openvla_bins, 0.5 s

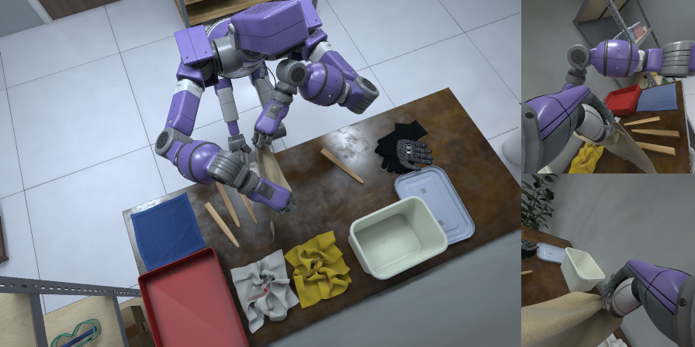R 67 92 951, 30 47 83, 85 27 -46, 0, tips 16 43 121, 23 56 124, 6 56 123, -10 43 56. L 0 -94 1020, -14 62 77, 41 -67 61, 0, tips 16 -43 123, 24 -56 125, 6 -55 125, -10 -43 56. Base. Camera 1200, 0 -35 -94

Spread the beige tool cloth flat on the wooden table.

128 128 128 128 128 128 0 128 128 128 128 128 128 128 128 128 128 128 128 128 128 128 128 128 128 1 128 128 128 128 128 128 128 128 128 128 128 128 128 128 128
